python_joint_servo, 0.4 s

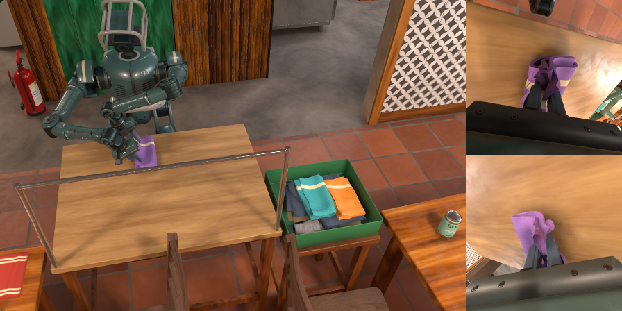R joints 80 29 -76 91 100 -79 -123, 470 -23 843, -11 45 -88, 1 -89 -46, 10. L joints 108 -8 -105 96 104 -100 97, 340 -20 846, 12 47 -87, 1 88 48, 12. Torso joints 254. Base. Camera 1945 78 2242, -70 16 -69, 21 98 1
right.servo_j([1.390, 0.508, -1.327, 1.581, 1.749, -1.376, -2.141])
right.gripper.move(0.010)
left.servo_j([1.888, -0.142, -1.838, 1.679, 1.819, -1.749, 1.694])
left.gripper.move(0.012)
torso.move(0.254)
base.move(0.000, 0.000, 0.000)

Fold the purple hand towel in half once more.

right.servo_j([1.458, 0.439, -1.319, 1.540, 1.761, -1.447, -2.085])
right.gripper.move(0.006)
left.servo_j([1.933, -0.049, -1.782, 1.756, 1.842, -1.758, 1.684])
left.gripper.move(0.006)
